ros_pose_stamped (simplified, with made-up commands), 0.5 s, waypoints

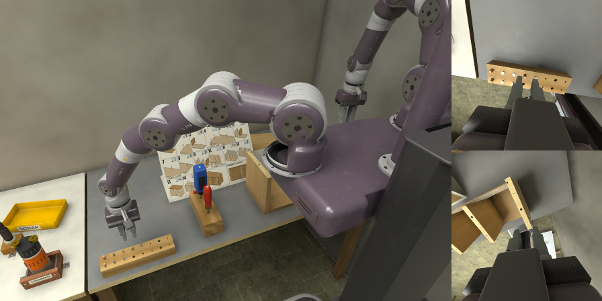R 379 -274 1122, 0 0 -100, -20 -98 0, 26. L 326 589 906, 0 0 -100, 2 -100 0, 20. Base. Camera -357 499 1659, 77 -29 -57, -36 -93 -2
right_pose: {position: {x: 0.3793, y: -0.2741, z: 1.1216}, orientation: {x: -0.995, y: 0.101, z: 0.002, w: 0.002}}
right_gripper: {position: 0.0257}
left_pose: {position: {x: 0.3261, y: 0.5891, z: 0.9061}, orientation: {x: -1.000, y: -0.008, z: 0.001, w: 0.002}}
left_gripper: {position: 0.0200}
base: {forward: 0.0000, left: 0.0000, turn_left: 0.000}

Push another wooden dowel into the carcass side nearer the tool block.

right_pose: {position: {x: 0.3808, y: -0.2694, z: 1.1223}, orientation: {x: -0.995, y: 0.100, z: 0.003, w: 0.000}}
left_pose: {position: {x: 0.3271, y: 0.5929, z: 0.9033}, orientation: {x: -1.000, y: -0.008, z: 0.001, w: 0.000}}
base: {forward: 0.0001, left: 0.0003, turn_left: 0.000}
